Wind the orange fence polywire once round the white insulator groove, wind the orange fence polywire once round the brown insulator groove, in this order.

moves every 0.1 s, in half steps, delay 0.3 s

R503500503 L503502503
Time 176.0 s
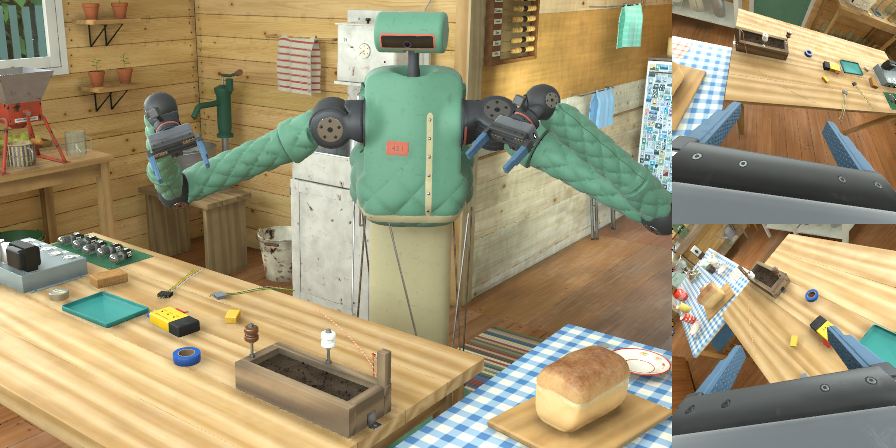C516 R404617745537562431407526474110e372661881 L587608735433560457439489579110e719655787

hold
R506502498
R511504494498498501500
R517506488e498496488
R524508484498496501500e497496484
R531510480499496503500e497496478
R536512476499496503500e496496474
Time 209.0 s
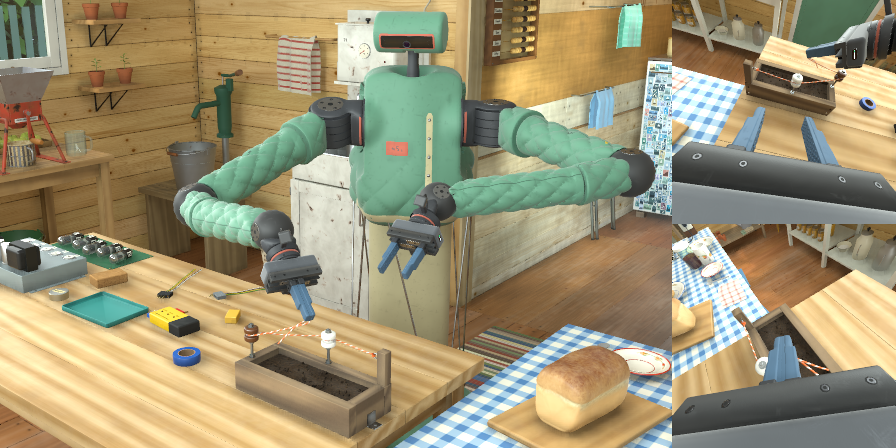C516 R486660626537560429411500454000e405643776 L527652661450553432419500559050e676615739

R488512581503500501500e460504546
R479518580504498501500e458502551
R467524576e458506558
R457526570e457504562
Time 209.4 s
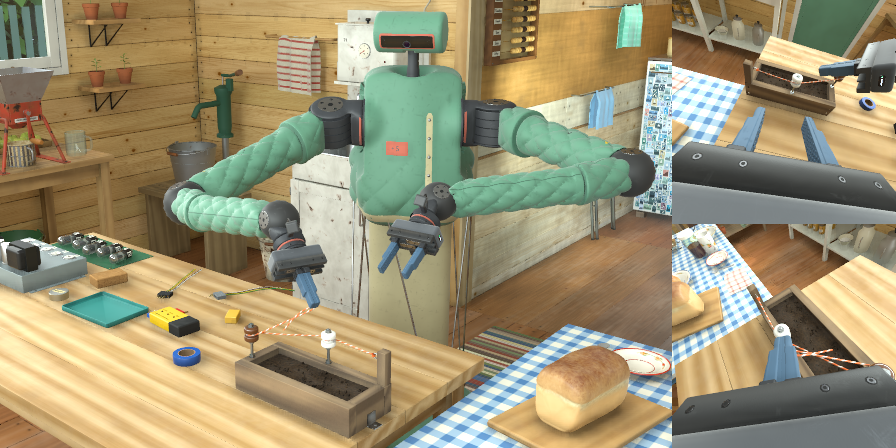C516 R487661641536561430411500454000e398643784 L527652662450553432419500559050e676615739

R447524563e456496565
R438518556
R430510543
R422504533
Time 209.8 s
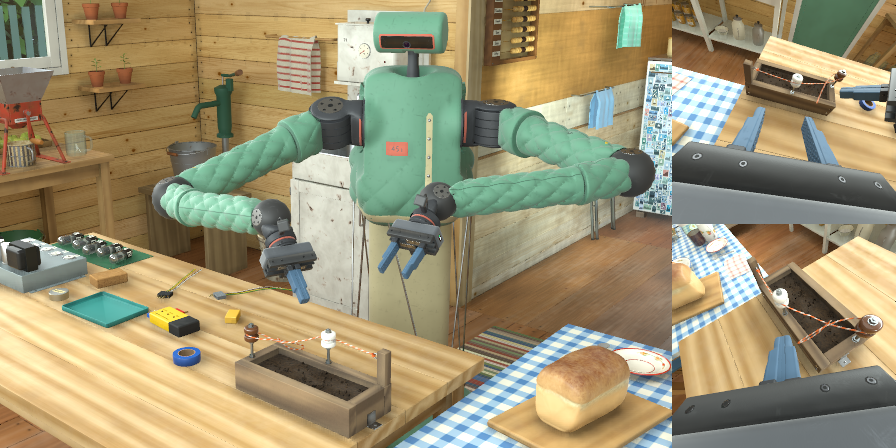C516 R480665657536563431411500454000e387643797 L527652662450553432419500559050e676615739

R422502519
R420500507
R416500493
R421500483498500501500
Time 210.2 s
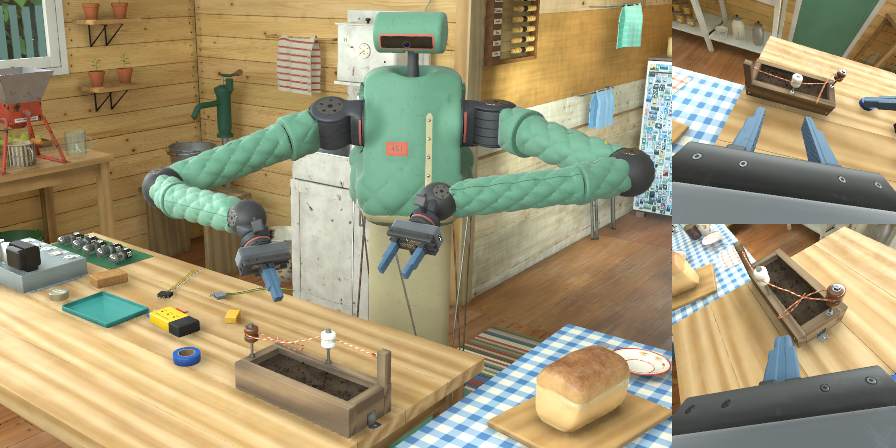C516 R462668667536563431411500453000e377638814 L527652662450553432419500559050e676615739

R425500469
R432500459497500499500e510506480
R439502446e517508467
R447506439497500499500
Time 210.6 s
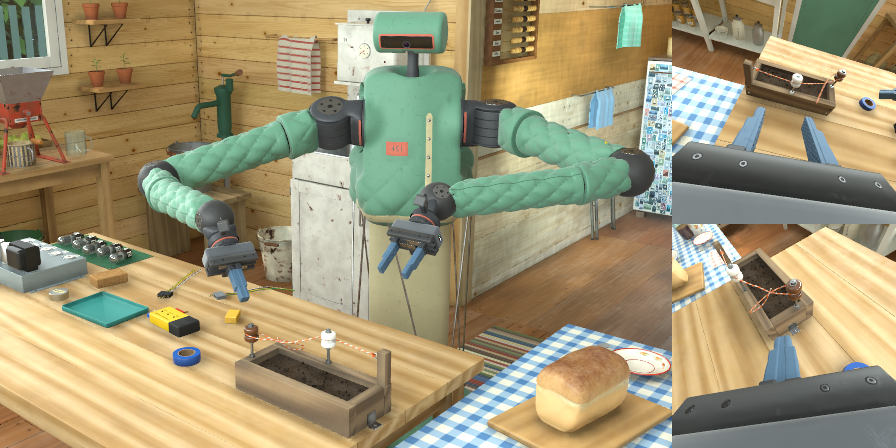C516 R444668664536562431412500453000e374636818 L527652662450553432419500559050e676615739

R459512431496502499500
R470522426496502499500
R485530421
R501536418496500499500
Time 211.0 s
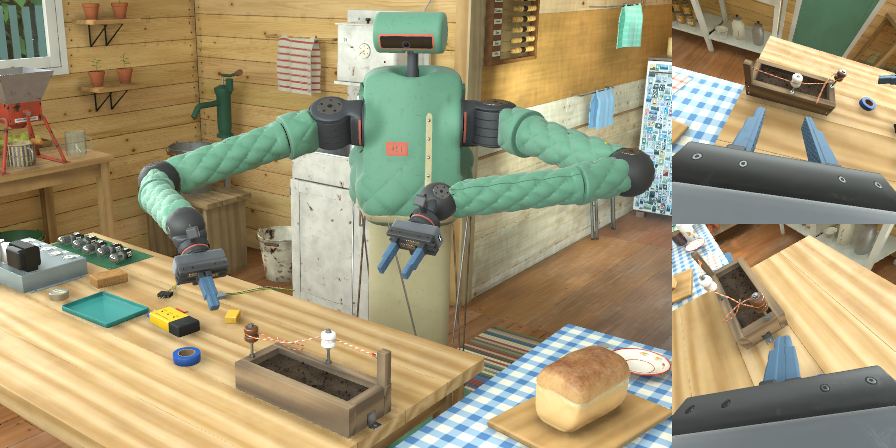C516 R432669653538561430412501453000e376637814 L527652662450553432419500559050e676615739

R521538420
R534538428
R544532442498502501500
R549526455
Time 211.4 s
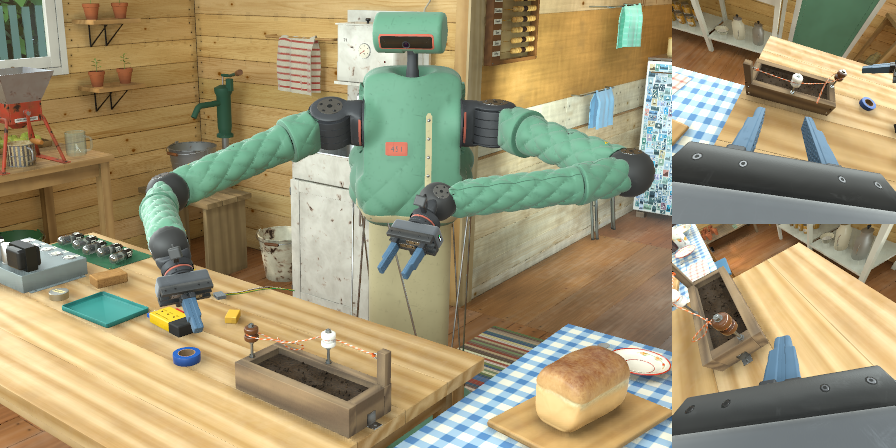C516 R428675636538559429412500453000e385642801 L527652661450553432419500559050e677615739

R545516471
R540510481
R530504488
R517502495
